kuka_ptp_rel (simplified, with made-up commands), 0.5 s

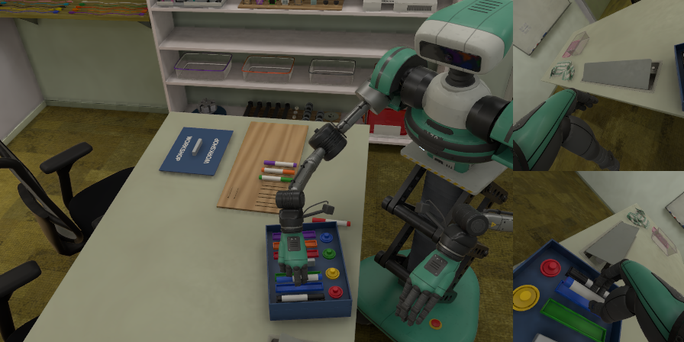R joints 61 12 -44 62 55 -66 -24, 633 -16 101, 0 0 -100, 61 80 0, 11, tips 15 33 125, 24 59 125, 7 60 126, -11 43 56, -22 42 50. L joints 71 68 -56 109 61 -72 39, 552 294 246, 1 0 -100, -100 0 -1, 96, tips 15 12 123, 21 -106 124, 4 -106 125, -13 -107 122, -28 -104 102. Torso joints 248. Base. Camera 1216 642 1196, -45 -63 -63, -78 62 -6

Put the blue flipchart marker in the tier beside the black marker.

R: PTP_REL {A1 -1.08, A2 -0.62, A3 -0.24, A4 -1.91, A5 -0.19, A6 2.09, A7 -1.43}
R: GRIP(0.0)
